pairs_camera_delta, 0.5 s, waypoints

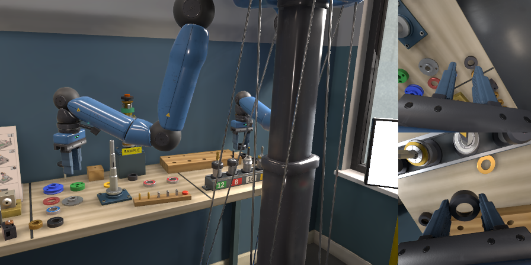R 198 64 1494, -2 97 24, -91 8 -42, 49. L -407 116 1012, -1 97 24, -27 23 -94, 30. Base. Camera 548, 2 -97 -24

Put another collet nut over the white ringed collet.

R: position x=+13 y=-27 z=-62 rotation rx=+0.1 ry=-19.8 rz=-5.2 grip=-10 | L: position x=+0 y=+1 z=+0 rotation rx=-0.5 ry=-0.1 rz=+0.4 | base forward=+0 left=+0 turn_left=+0.0
